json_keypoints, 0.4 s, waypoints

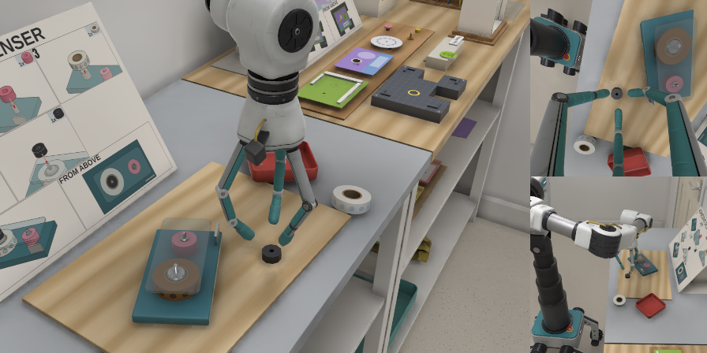R 445 -9 60, 0 0 -100, 99 -14 0, 39, tips 0 -26 199, 22 13 199, -23 13 199. Camera 73 537 592, 47 -68 -56, -81 -58 2
{"arm": {"points": [445.2, -9.1, 180.1, 416.0, -4.9, 60.1, 474.6, -13.1, 60.1], "thumb": [0.0, -26.1, 198.6], "index": [22.4, 13.4, 198.9], "middle": [-22.7, 12.6, 198.8]}}

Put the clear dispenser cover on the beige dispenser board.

{"arm": {"points": [478.7, 71.0, 205.2, 436.6, 109.0, 85.3, 520.7, 33.4, 85.1], "thumb": [0.0, -55.1, 199.5], "index": [47.5, 27.2, 199.7], "middle": [-47.7, 27.4, 199.6]}}
